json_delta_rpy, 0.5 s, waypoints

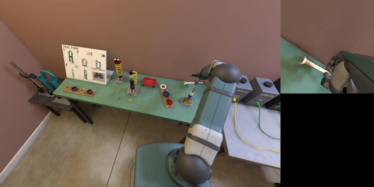R 693 -275 70, -6 0 -100, 92 -39 -6, 1, tips 17 34 107, 19 55 107, 7 45 63. Base. Camera 14 176 798, 60 3 -80, 4 -100 0

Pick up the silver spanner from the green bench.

{"arm": {"position": {"x": 1.6, "y": 27.3, "z": 1.0}, "rotation": {"roll": -6.7, "pitch": 15.1, "yaw": 29.0}, "grip": 0.00, "thumb": {"thumb_x": 2.0, "thumb_y": 8.0, "thumb_z": -5.0}, "index": {"index_x": 0.3, "index_y": -3.8, "index_z": -2.2}, "middle": {"middle_x": 0.0, "middle_y": 0.1, "middle_z": 0.0}}, "base": {"forward": -0.1, "left": 0.0, "turn_left": 0.0}}
